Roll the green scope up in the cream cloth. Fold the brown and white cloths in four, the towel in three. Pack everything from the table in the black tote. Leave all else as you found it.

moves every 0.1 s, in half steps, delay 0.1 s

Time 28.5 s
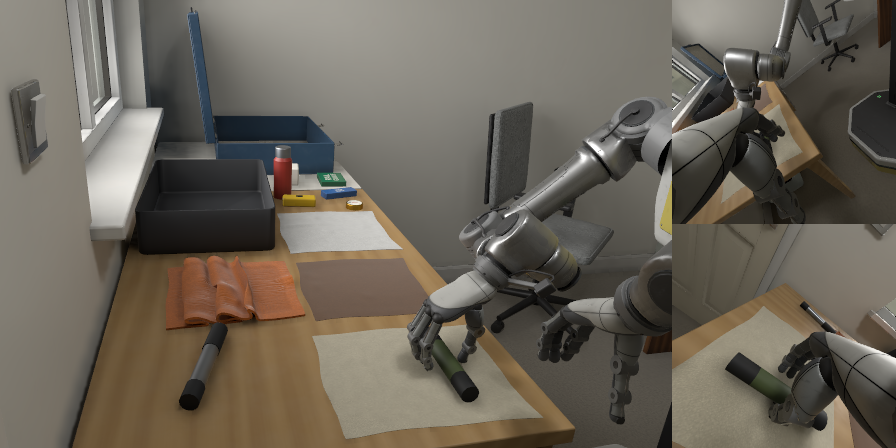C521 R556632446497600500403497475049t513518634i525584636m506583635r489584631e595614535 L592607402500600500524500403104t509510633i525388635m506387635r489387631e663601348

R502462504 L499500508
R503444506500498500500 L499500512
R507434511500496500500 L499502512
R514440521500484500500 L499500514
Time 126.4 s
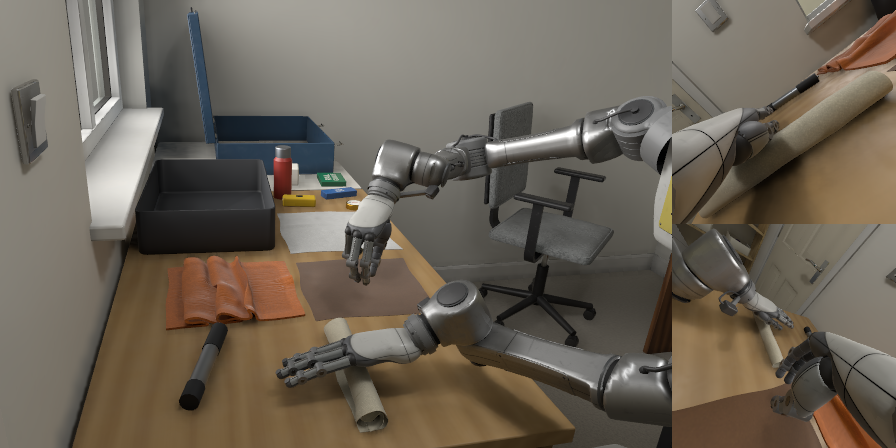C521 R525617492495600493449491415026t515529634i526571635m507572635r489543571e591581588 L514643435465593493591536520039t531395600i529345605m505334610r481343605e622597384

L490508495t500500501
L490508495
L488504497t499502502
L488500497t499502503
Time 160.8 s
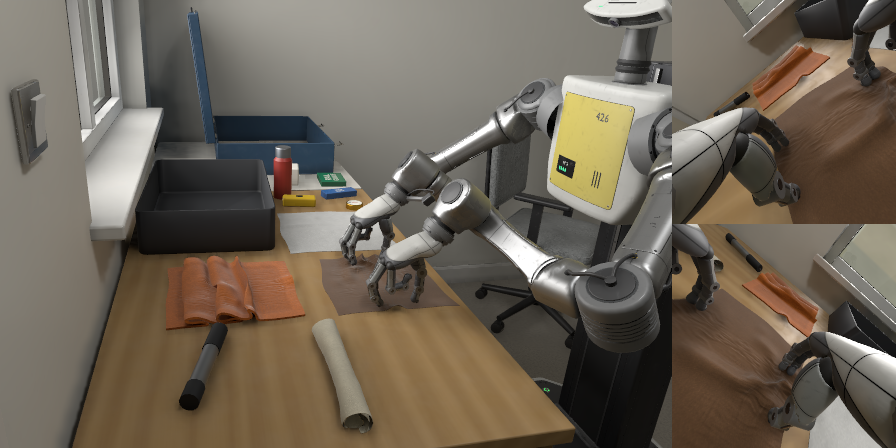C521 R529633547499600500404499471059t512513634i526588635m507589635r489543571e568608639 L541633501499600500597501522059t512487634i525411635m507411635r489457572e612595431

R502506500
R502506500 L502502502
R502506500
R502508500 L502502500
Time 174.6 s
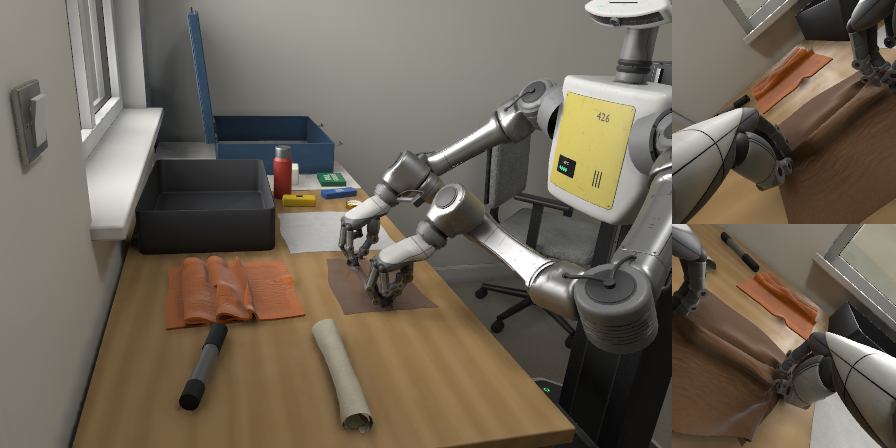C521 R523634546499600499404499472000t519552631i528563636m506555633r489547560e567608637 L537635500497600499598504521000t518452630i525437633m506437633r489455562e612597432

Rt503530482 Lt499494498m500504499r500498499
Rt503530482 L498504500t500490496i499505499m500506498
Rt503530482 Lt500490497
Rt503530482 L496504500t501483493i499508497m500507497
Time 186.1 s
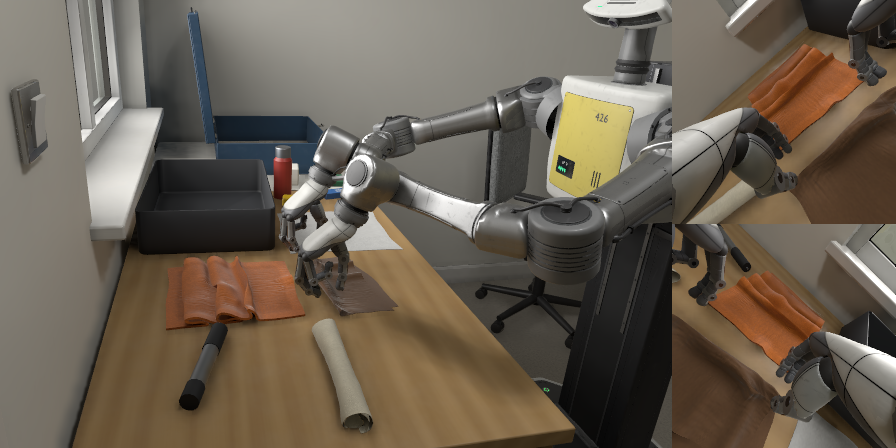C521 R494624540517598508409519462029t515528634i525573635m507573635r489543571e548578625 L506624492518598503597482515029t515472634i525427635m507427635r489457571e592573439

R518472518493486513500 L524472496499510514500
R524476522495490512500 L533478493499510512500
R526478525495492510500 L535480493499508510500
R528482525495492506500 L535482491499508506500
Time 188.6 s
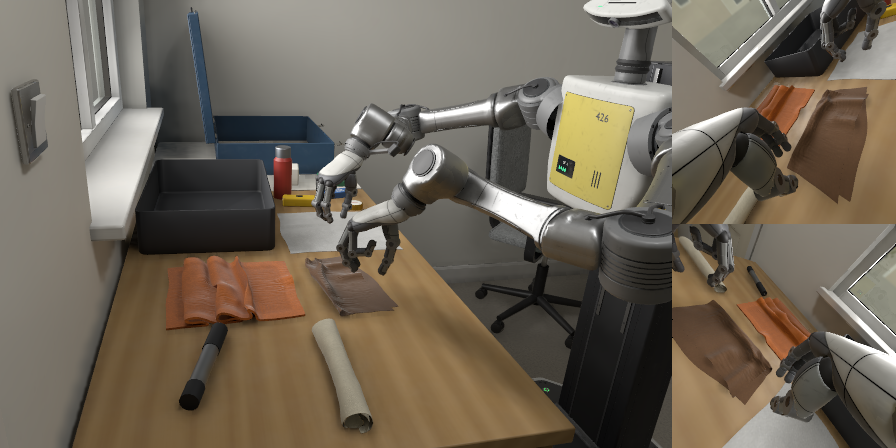C521 R509612558500600501420500440029t515528634i525573635m507573635r489543571e559575657 L525613493500600500596500471037t514476634i526423635m507422635r489457571e610570420

R501496514500494500500 L493504529500532500500t499504500i500496500m500496500
R503496514498494500500 L493504531502532500500t500501500i500499500m500499500
R503496512498494500500 L495504532502534500500t499504500i500496500m500496500
R503496514500494500500 L493506531500534500500t500501500i500499500m500499500
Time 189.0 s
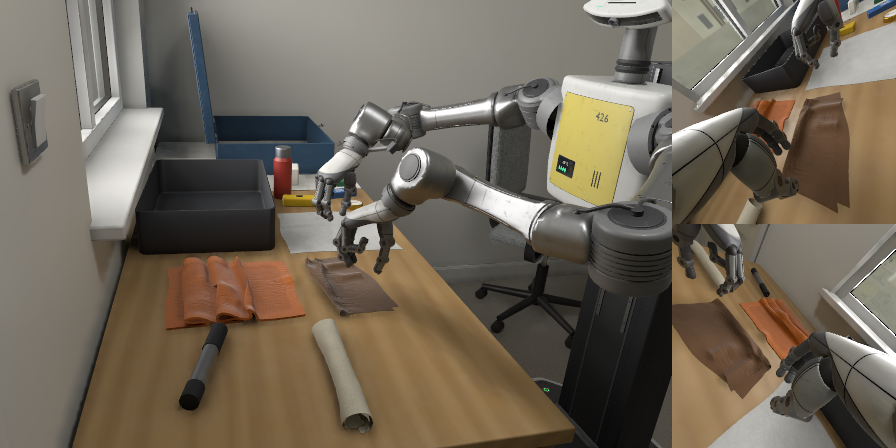C521 R508612561500600500422500437029t515528634i525573635m507573635r489543571e560573660 L523614499500600500586500449044t514479634i526419635m507419635r489457571e607568422

R503496512500494500500 L493506531500534500500t499504500i500496500m500496500
R503496512500494500500 L493508533500534500500t500501500i500499500m500499500
R503496514500494500500 L492508535502534502500t499504500i500496500m500496500
R501496514500494500500 L492508535502532502500t500501500i500499500m500499500
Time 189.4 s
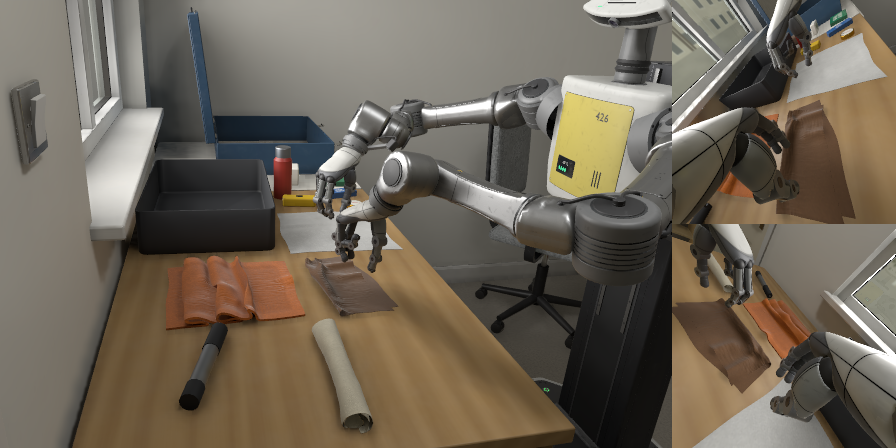C521 R509611564500600500425500433029t515528634i525573635m507573635r489543571e561572663 L521616506500600500570500429050t513482634i526416635m507416635r489457571e602566426

R503496512500492500500 L490508537502532500500t499504500i500496500m500496500
R503496512500494500500 L490512539500534500500t500501500i500499500m500499500e464496539
R503496512500494500500 L490518539502534500500t499504500i500496500m500496500e466498539
R501496512500494500500 L490522539502532502500t500501500i500499500m500499500e468510543
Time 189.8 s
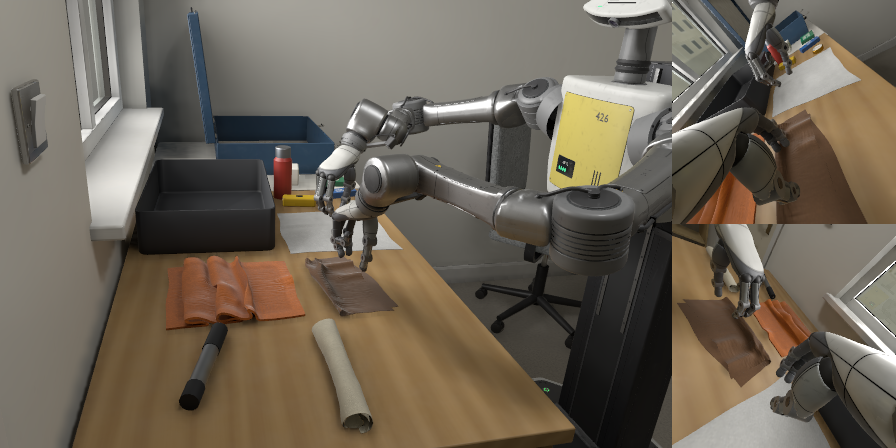C521 R509611567500600500429500430029t515528634i525573635m507573635r489543571e563570665 L519618514500600501552501414056t513485634i526413635m507413635r489457571e596566432

R503494512500494500500 L493534529502526502500t499504500i500496500m500496500e476522538
R503496512500494500500 L496542522500518502500t499505499i500495500m500495500
R503496510500494500500 L499544510500508500500m500496500
R503496508500494500500 L502538504
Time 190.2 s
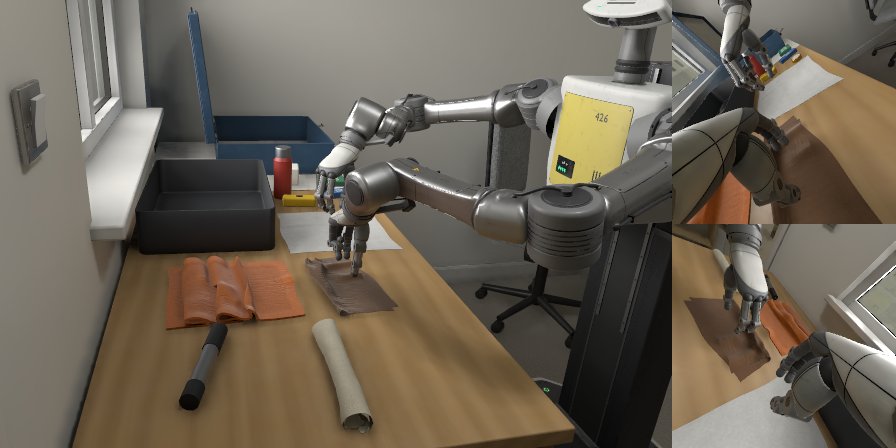C521 R509610569500600500432500427029t515528634i525573635m507573635r489543571e564569668 L517625520499600501534502406064t512489634i526409635m507408635r489457571e591569439

R501496506 L502530496t500501500
R502496504500498500500 L502520498
L502510498
hold
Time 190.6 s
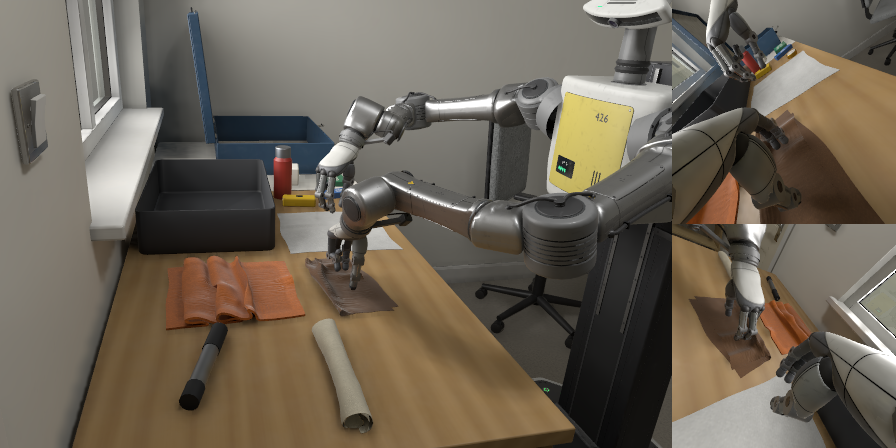C521 R509610571500600500434500425029t515528634i525573635m507573635r489543571e565567669 L516632521500600502533502406069t512492634i526407635m507407635r489457571e591573441

hold
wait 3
R504498496
L502498498
hold
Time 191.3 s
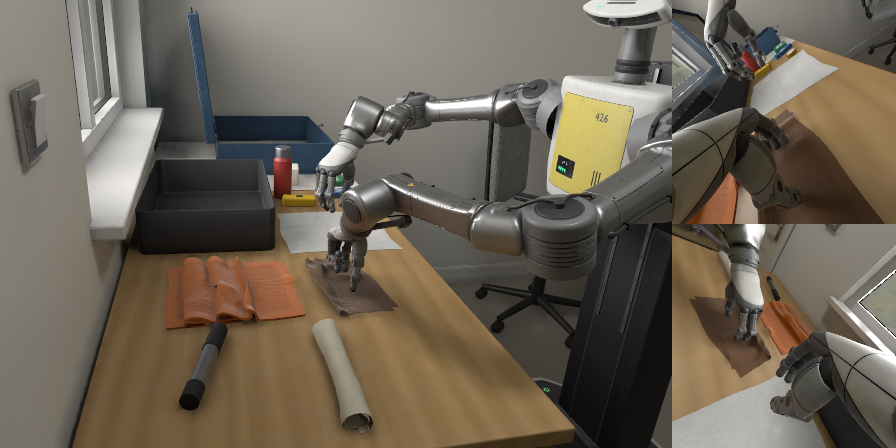C521 R509610571500600500434500425029t515528634i525573635m507573635r489543571e565567669 L516633521499600502533502406069t512492634i526407635m507407635r489457571e591573441

hold
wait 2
L502502498
hold
L504502500
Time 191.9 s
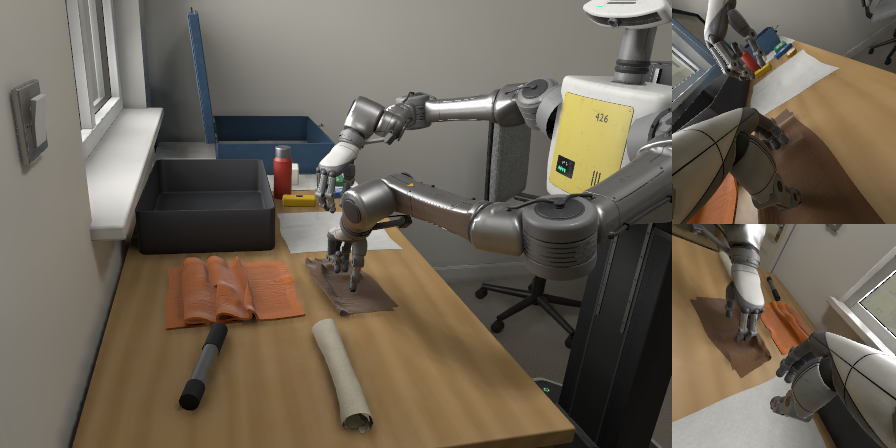C521 R509610571500600500434500425029t515528634i525573635m507573635r489543571e565567669 L516633521499600502534502406069t512492634i526407635m507407635r489457571e591573441

L504500500
L502502500
L502502498
hold
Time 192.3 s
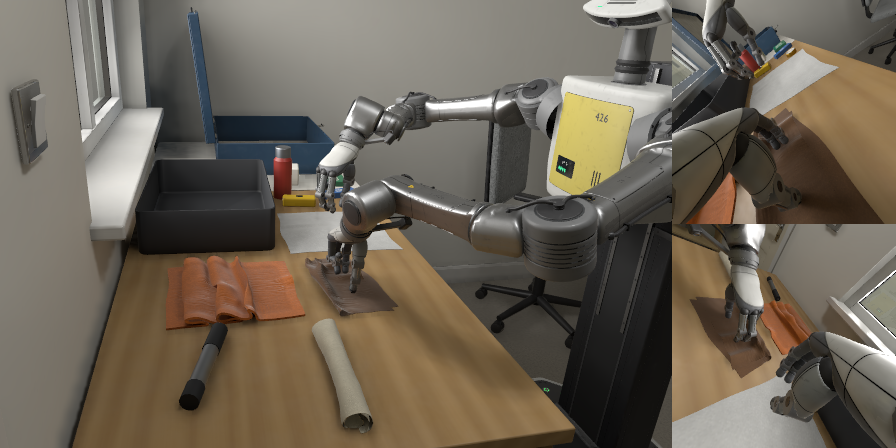C521 R509610571500600500434500425029t515528634i525573635m507573635r489543571e565567669 L517634521499600502534502406069t512492634i526407635m507407635r489457571e591574441

L502500498
L502502498
hold
L502504498
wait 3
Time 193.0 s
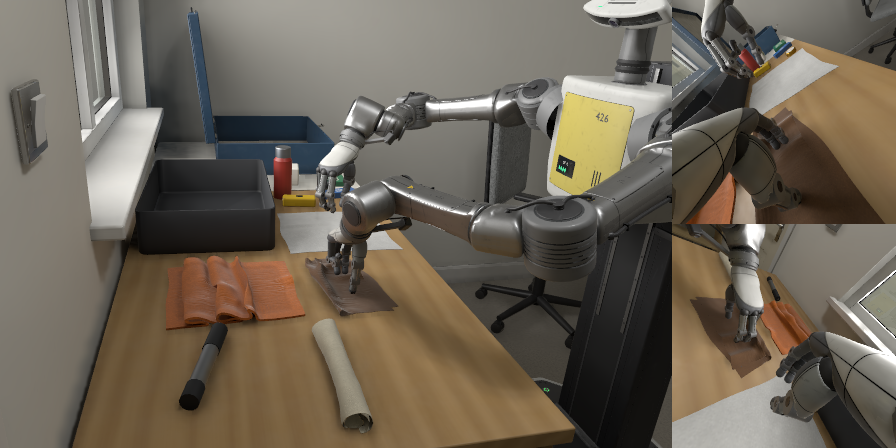C521 R509610571500600500434500425029t515528634i525573635m507573635r489543571e565567669 L516634521499600501534501406069t512492634i526407635m507407635r489457571e591574441

Lt500500501
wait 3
Lt500498500i500502500m500502500
L502504500t500493500i500505500m500504500r500500499
Lt501482499i499510500m500509499r500500497
L502504502t502473496i499513499m499513498
Lt502474496i499513499m499513498r500500497
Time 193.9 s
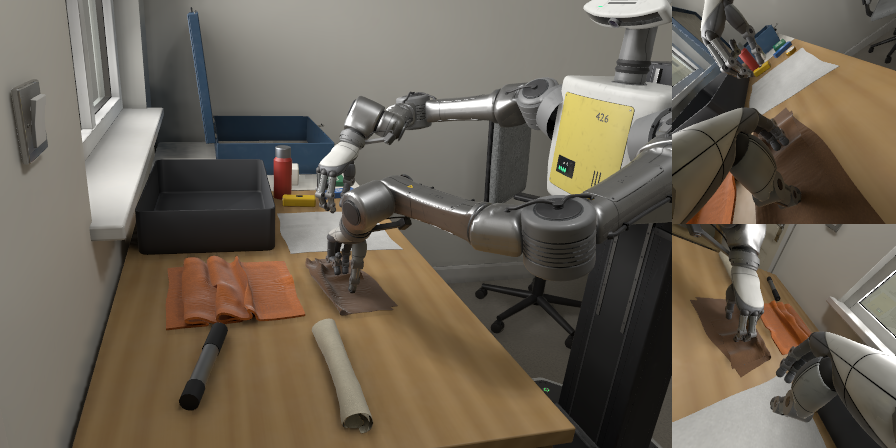C521 R509610571500600500434500425029t515528634i525573635m507573635r489543571e565568669 L516634521499600501534501406059t512487634i525412635m507411635r489457570e591574442

L504504504t501485497i500511499m500510499r500500497
Lt499497499i500506499m500505500
L502502500t497509502i500498500m500497501r500500501
L502500500t497514503i501494501m500494502r500500504
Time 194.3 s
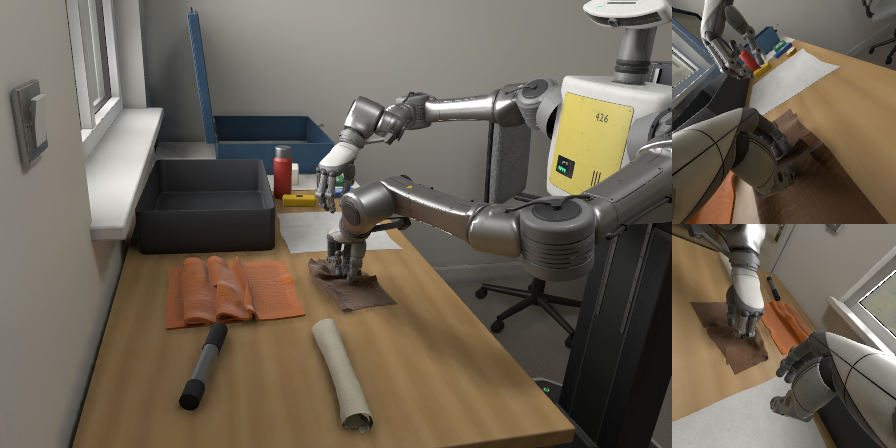C521 R509610571500600500434500425029t515528634i525573635m507573635r489543571e565568669 L516634522499600502534502406023t516464631i525425634m506425633r489457566e591574442

L502500502t497516503i501491502m500491502r500500505
Li501495501m500497501
L502502500t498510501i500497501m500499501
L502504500t499506500i500501500m500502500
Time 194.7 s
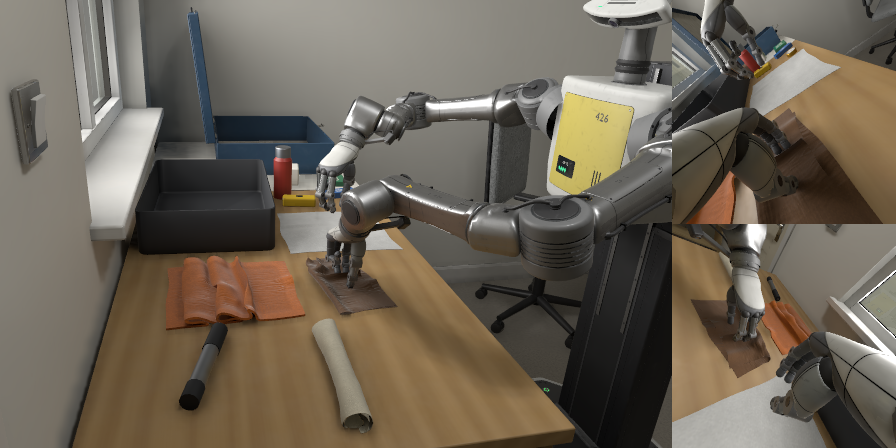C521 R509610571500600500434500425029t515528634i525573635m507573635r489543571e565567669 L516634522499600502534502406044t514477634i526418636m506417635r489457571e590574442

L502504500
L502504500t500499500i500503500m500503500
L502502500t501491499i500504499m500503499r500500499
L502504500t501482497i499508499m500507498r500500497
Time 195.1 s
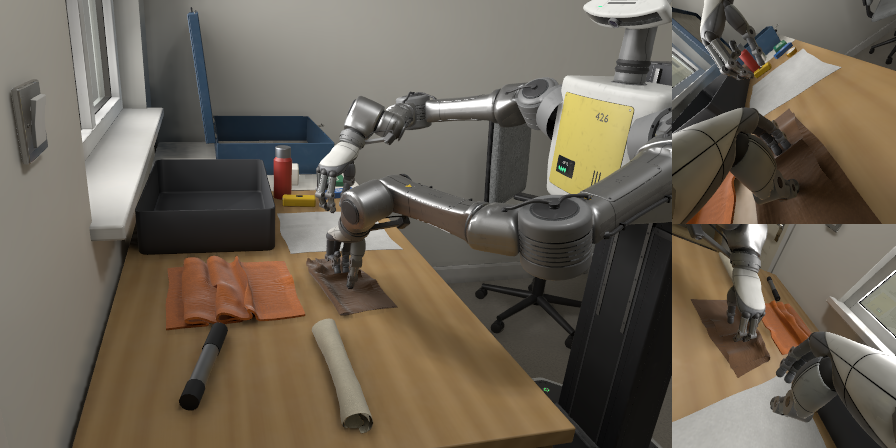C521 R509610571500600500434500425029t515528634i525573635m507573635r489543571e565568669 L516634523499600501534502406044t514480634i526419636m506420635r489457571e590574443

L502504502t502473493i499512497m500511496
Lt502478494i499512498m500511497r500500497
L502502502t500487496i499509498m500508498r500500497
L502500502t499494499i499506499m500505500r500500497
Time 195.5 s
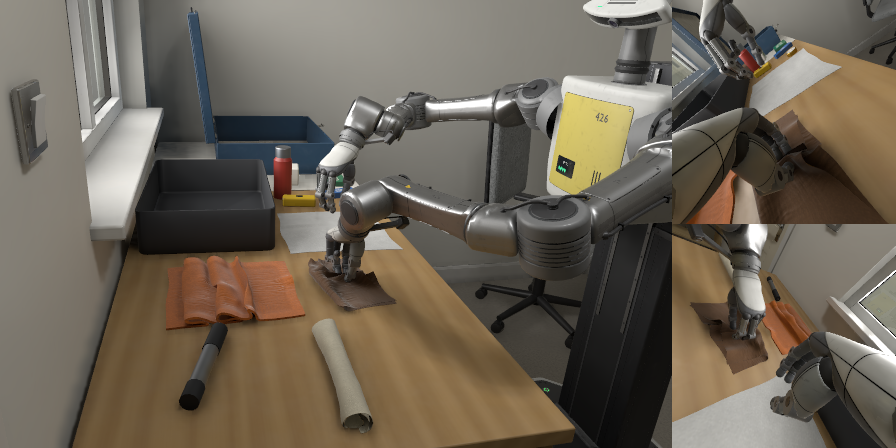C521 R509610571500600500434500425029t515528634i525573635m507573635r489543571e565568669 L516635523499600502534502406008t518455629i525431633m506431632r489457568e590574443

L502500502t498501502i500502501m500502501r500500497
L502502502t498502502i500502501m500502501r500499497
Lt498503502r500499497
L502504500t498503502i501500501m500501501r500499497
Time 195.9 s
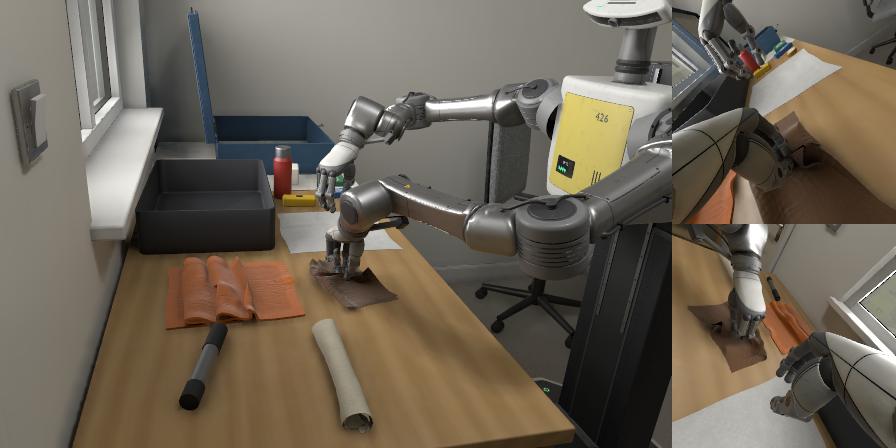C521 R509610571500600500434500425029t515528634i525574635m507573635r489543571e565567669 L515634524499600502534502406003t518455630i524436633m506435633r489456564e590574444

L502504500t498504502i501498501m500500501r500499498
L502504502t499503501i501498501r500498499
Lt499503501m500499501r500499501
L502504502t499499500i500499501m500501500
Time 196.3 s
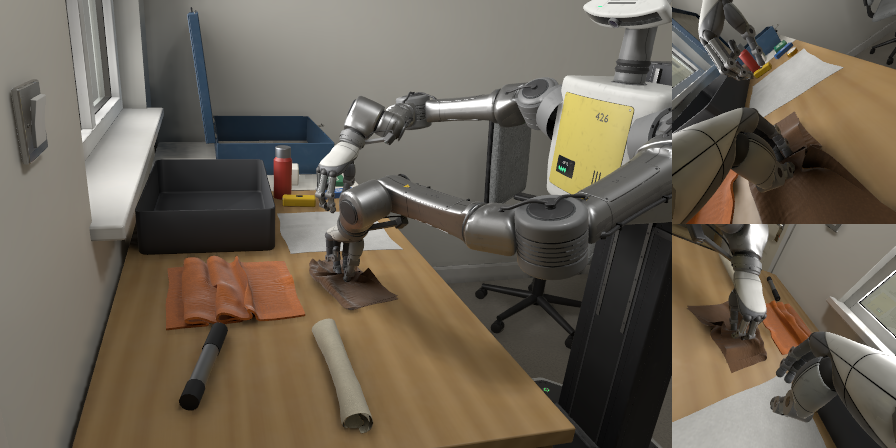C521 R509610571500600500434500425029t515528634i525573635m507573635r489543571e565567669 L515634525499600502534502406005t517458632i525437633m506436634r489455561e589574444

Lt500494498i500502500m500503499
L502504502t501487495i499505499m500506498
Lt501483493i499507498m500508497r500500499
L502502502t501483493
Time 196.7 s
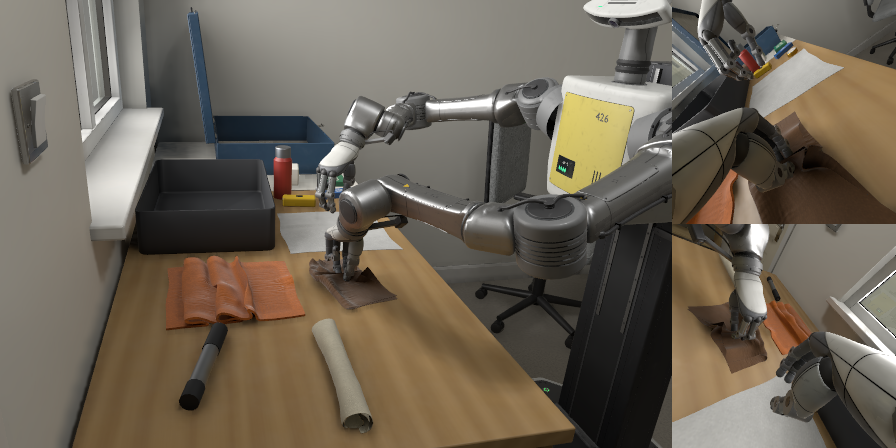C521 R509610571500600500434500425029t515528634i525573635m507573635r489543571e565568669 L515634525499600502534502406003t517457632i525439633m507438633r489454562e589574445

Lt501483493i499507498m499507497r500499498
L502502502t501482493m499507497
L502504502t501482493
L502504502t501482493i499508497m500507497
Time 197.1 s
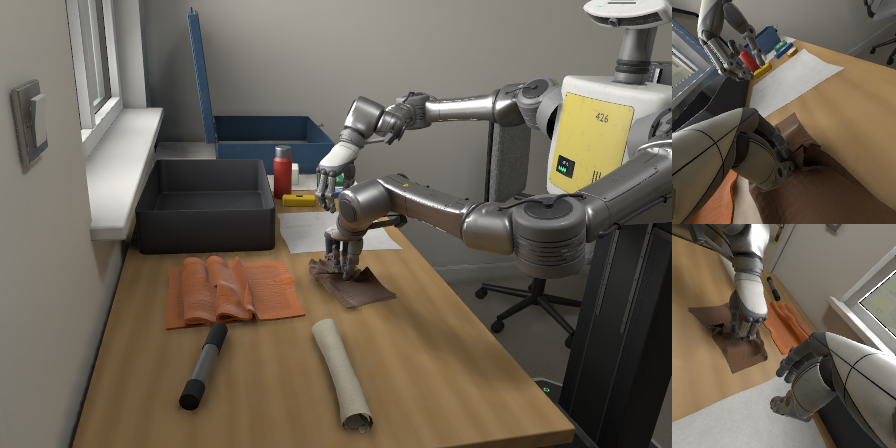C521 R509610571500600500434500425029t515528634i525574635m507573635r489543571e565568669 L515634526499600502534502406001t518457632i525439634m506439633r489453560e589574445

L502504502t501482493i499509497m500508497
L502502502t501482493
Lt501481492
Lt502481492
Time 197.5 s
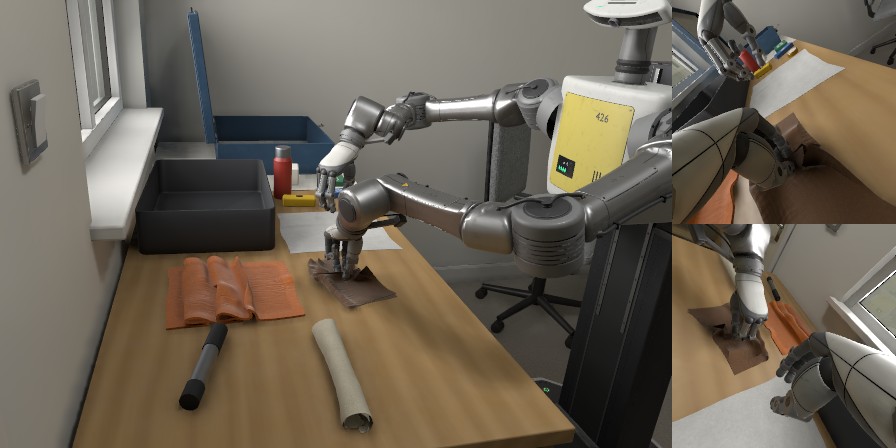C521 R509610571500600500434500425029t515528634i525574635m507573635r489543571e565568669 L515634526499600502534502406001t518456632i525439634m507440633r489453560e588574445

L504504500t502481492i498509497
Lt502481492
Lt502481492m499508496
Lt502481492
L502502500t502481492
Lt502481492
Lt502481492
Lt502481492
L504500500t502481492
L504492500t502481492
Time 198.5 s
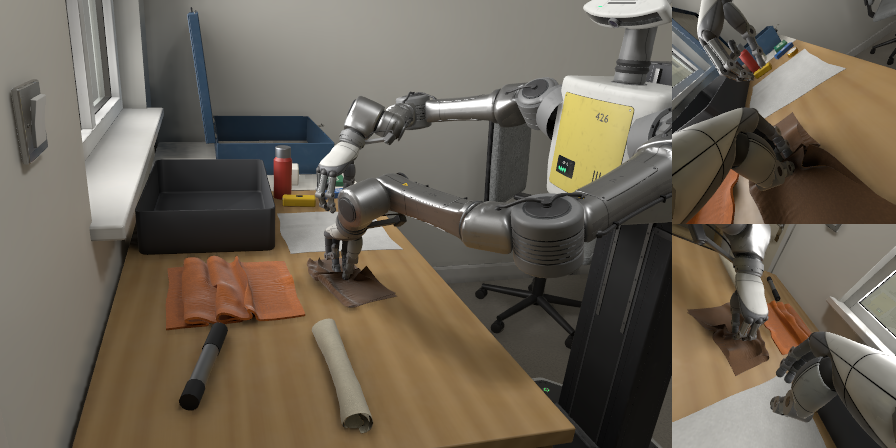C521 R509610571500600500434500425029t515528634i525573635m507573635r489543571e565568669 L515634526499600502534502406001t518457632i525439634m506440633r489453560e588574446

L504482500t502481492
L502472500498500500500t502481492i499510496
L502468498t502481492
L502464498t502481492
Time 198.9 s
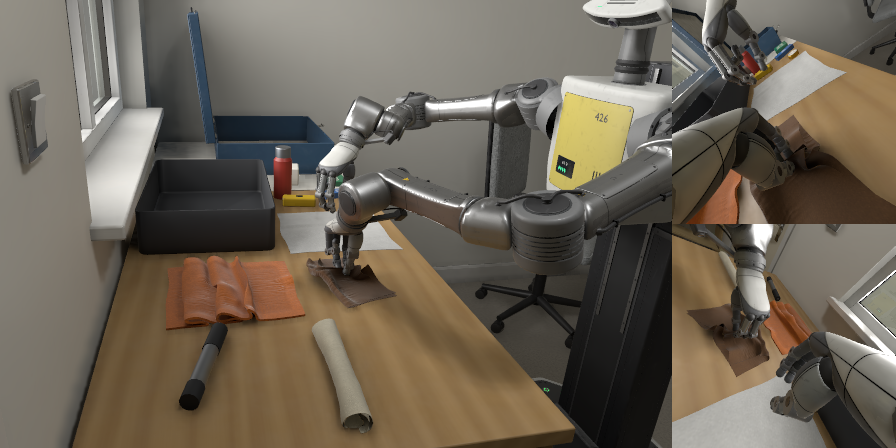C521 R509610571500600500434500425029t515528634i525573635m507573635r489543571e565567669 L515631526500600501533501406000t518456632i525439634m506440633r489453560e588573445

L504464498t502481492m500508497
L504464498t502481492
L504464496500502500500t502480492
L506466497t502480492
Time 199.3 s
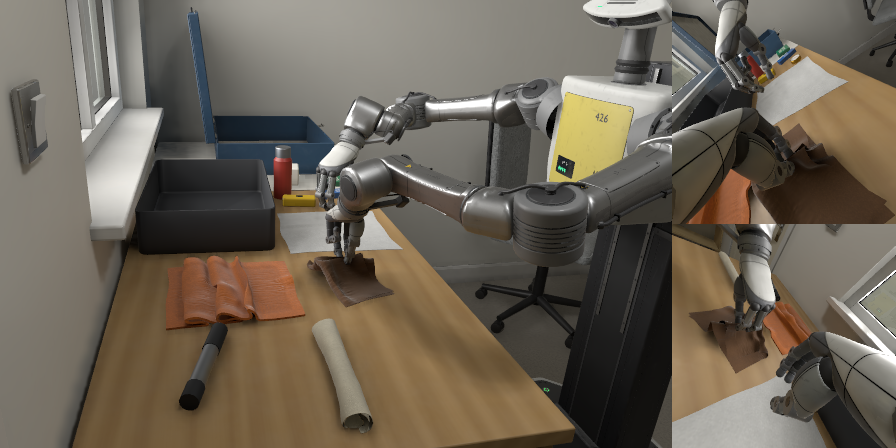C521 R509610571500600500434500425029t515528634i525573635m507573635r489543571e565567669 L515624526500600501533501406000t518456632i525439634m506440634r489453560e588569444

L509466495t502480492
L509466495t502480492m500509496
L509466493t502480492i498510497
L511466493500502500500t502480491
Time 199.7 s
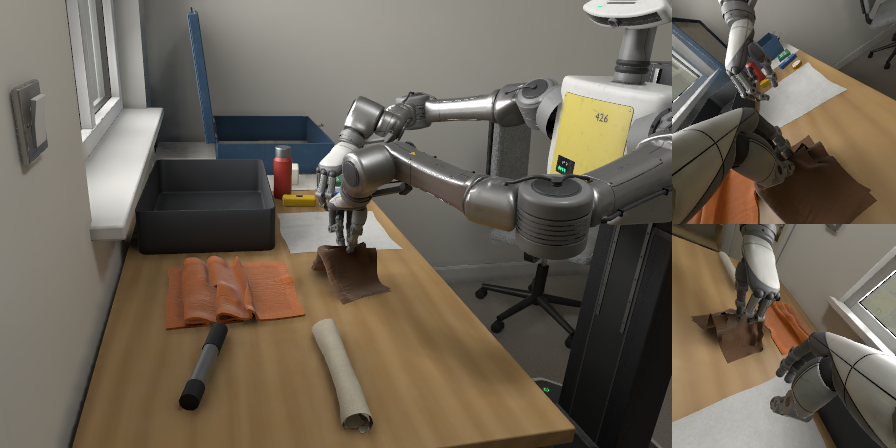C521 R509610571500600500434500425029t515528634i525573635m507573635r489543571e565567669 L516617525500600500533501406000t518456633i526439634m506440634r489453560e588566442

L513466491t502479491i498511496m500510495
L511468489t502479491i498512496
L513470487t502479491e503480490
L515470487500502500500t502478491
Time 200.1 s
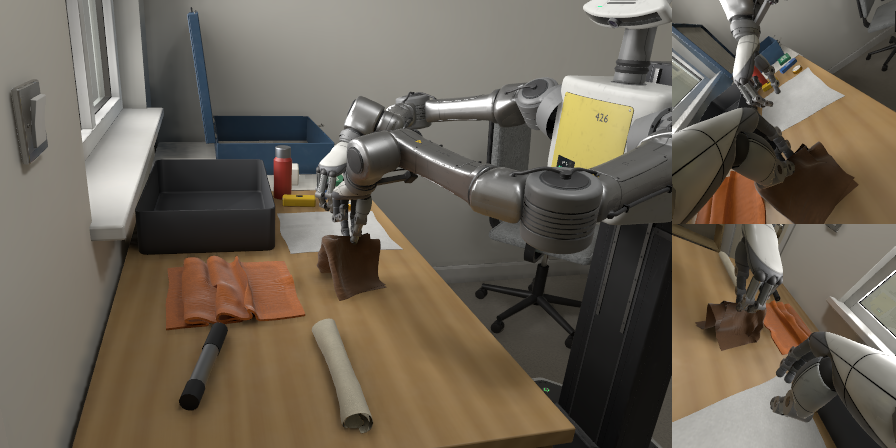C521 R509610571500600500434500425029t515528634i525573635m507573635r489543571e565567669 L518611524500600500532500405000t517456633i526440635m507440634r489453560e589562440

L516472483t502478491
L516474481500502498500t502478490m499510495
L516476480500502498500t502478490
L516478478500502500500t502478490
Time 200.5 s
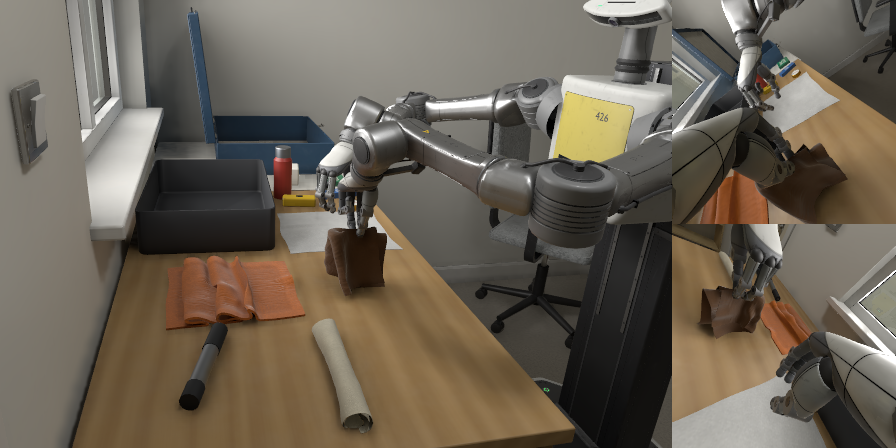C521 R509610571500600500434500425029t515528634i525573635m507573635r489543571e565567669 L521605520500600500531500405000t517456633i526440635m507440634r489453560e591558437

L518480478t502478490
L519482476500502500500t502478490
L519482474t502478490
L521484474t502478490
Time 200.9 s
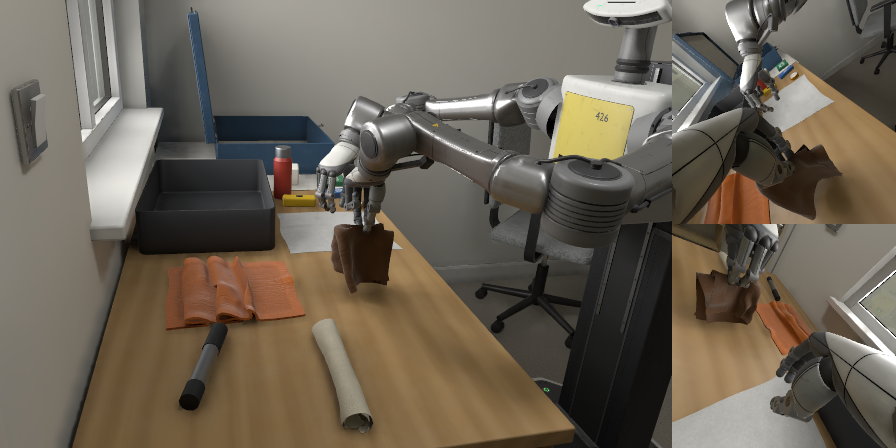C521 R509610571500600500434500425029t515528634i525573635m507573635r489543571e565567669 L524601516500600500530500404000t517456633i526440635m507440634r489453560e594556433

L519486476500502500500t502478490
L516490478t502478490
L512492481t502478490
L511494487t502478490
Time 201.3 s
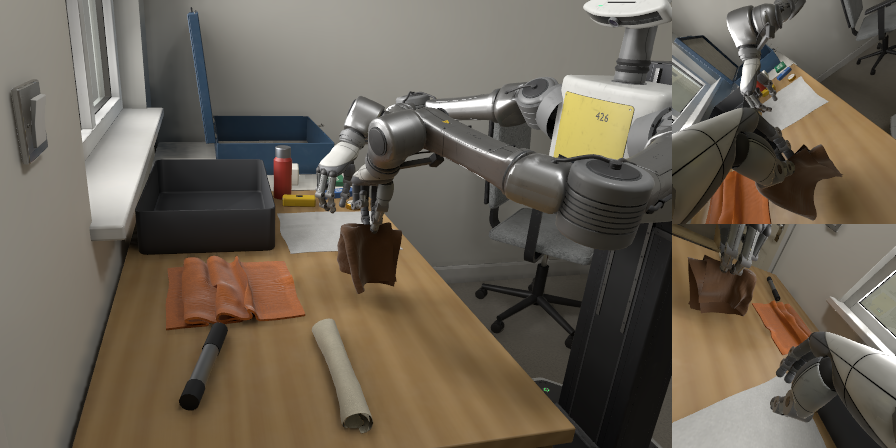C521 R509610571500600500434500425029t515528634i525573635m507573635r489543571e565567669 L527599511499600500529500404000t517456633i526440635m507440634r489453560e597555428

L509496491t502478490
Lt502478490
Lt502478490
L502498500t502478490
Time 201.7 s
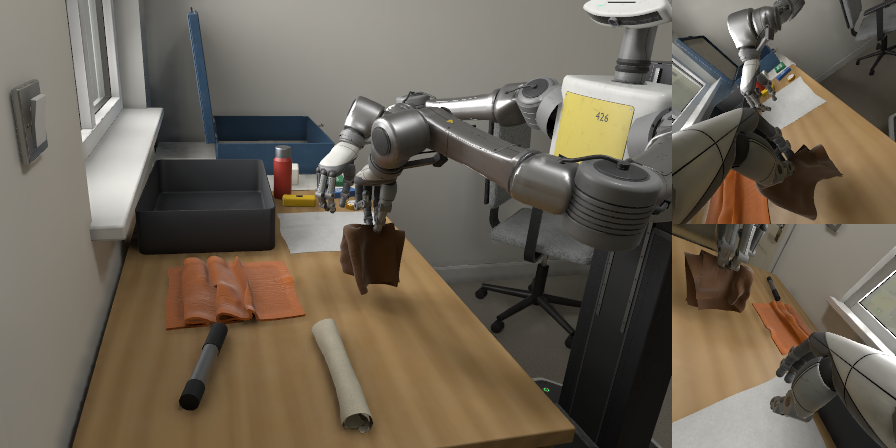C521 R509610571500600500434500425029t515528634i525573635m507573635r489543571e565567669 L528599509500600500529500404000t517456633i526440635m507440634r489453560e599555427

Lt502478490
Lt502478490
Lt502478490
Lt502478490
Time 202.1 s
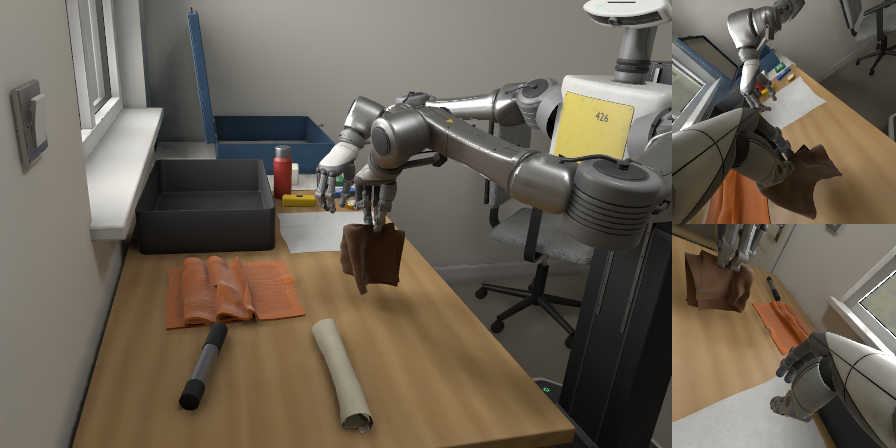C521 R509610571500600500434500425029t515528634i525573635m507573635r489543571e565567669 L528599510500600500529500404000t517456633i526440635m507440634r489453560e599555427

Lt502478490
L504498496t502478490
L511498487500502500500t502478490
L518496478t502478490
L523494468t502478490
L526494460t502478490e527490475
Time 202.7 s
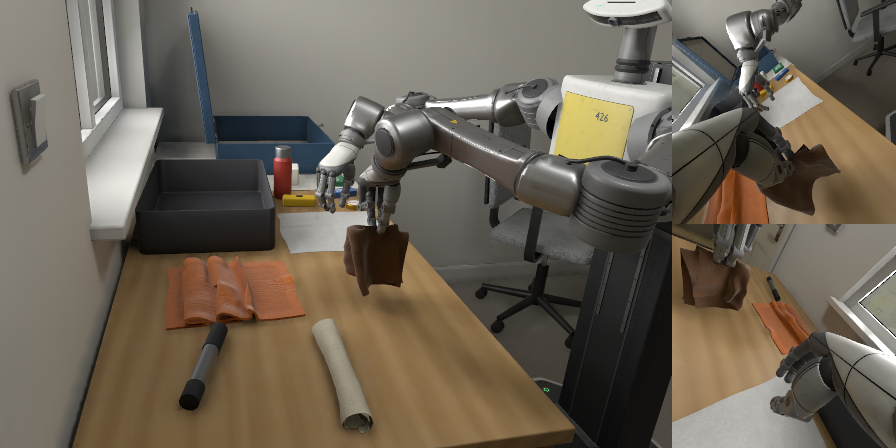C521 R509610571500600500434500425029t515528634i525573635m507573635r489543571e565567669 L530598507500600500528500404000t517456633i526440635m507440634r489453560e601555425

L528494459t502478490
L528496457t502478490
L528496457500502498500t502478490
L529496455t502478490
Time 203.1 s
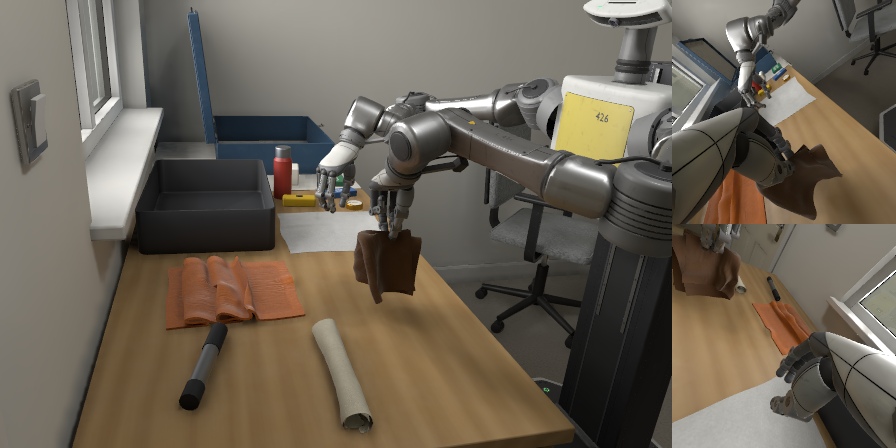C521 R509610571500600500434500425029t515528634i525573635m507573635r489543571e565567669 L536598498499600500528500404000t517456633i526440635m507440634r489453560e607553419

L527496454t502478490
L525498454t502478490
L523498454t502478490
L523498454498502500500t502478490
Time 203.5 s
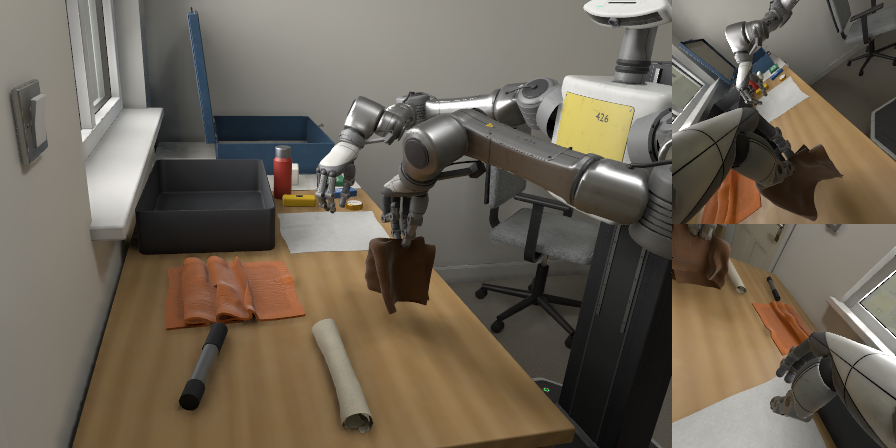C521 R509610571500600500434500425029t515528634i525573635m507573635r489543571e565567669 L541597489500600500527500404000t517456633i526440635m507440634r489453560e615552413

L523498452t502478490
L521498452t502478490
L519498452t502478490
L519500454t502478490e530492485
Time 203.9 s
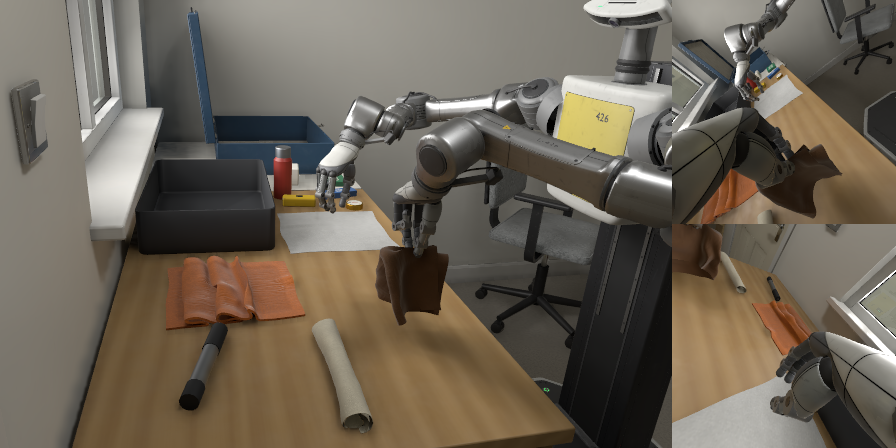C521 R509610571500600500434500425029t515528634i525573635m507573635r489543571e565567669 L545597479500600500526500404000t517456633i526440635m507440634r489453560e623551409

L519500452t502478490e530490485
Re496496498 L519502452500502500500t502478490e527492487
L519502454t502478490
L519498454t502478490
